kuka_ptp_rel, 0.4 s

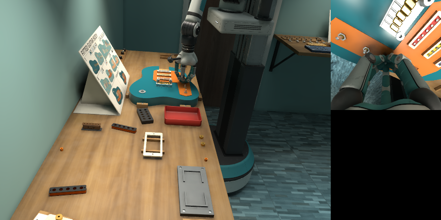R joints -52 45 112 -1 23 168, 353 371 62, 1 0 -100, -43 -90 0, 5, tips 0 -11 146, 9 -4 146, 5 8 145, -6 8 146, -10 -3 145. Torso joints 830. Base. Camera 600 1634 600, -11 -87 -49, -99 9 7

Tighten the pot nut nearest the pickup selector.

PTP_REL {A1 -0.03, A2 -0.70, A3 0.27, A4 0.03, A5 0.43, A6 -16.60}
GRIP(6.1)
SET_thumb({thumb_x 0.0, thumb_y -8.0, thumb_z 3.9})
SET_index({index_x 11.5, index_y -4.3, index_z 6.5})
SET_middle({middle_x 6.8, middle_y 9.1, middle_z 5.5})
SET_ring({ring_x -6.6, ring_y 10.6, ring_z 7.2})
SET_little({little_x -10.7, little_y -2.0, little_z 5.9})
